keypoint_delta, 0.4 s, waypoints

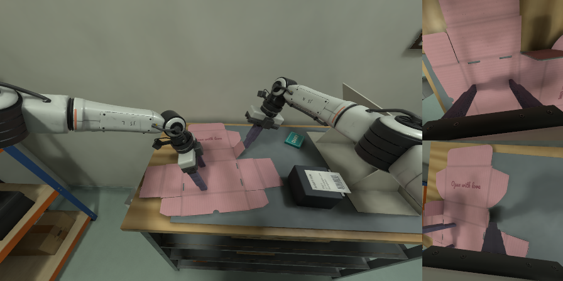R 149 449 475, -34 94 -3, 94 34 8, 0. L -32 493 349, 29 96 2, -8 0 100, 94. Base. Head 0 42. Camera 519, 0 67 74, 100 0 0

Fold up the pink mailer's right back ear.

R453505498495498500503501501 L499516500500499504500500495 B500500500 E498498
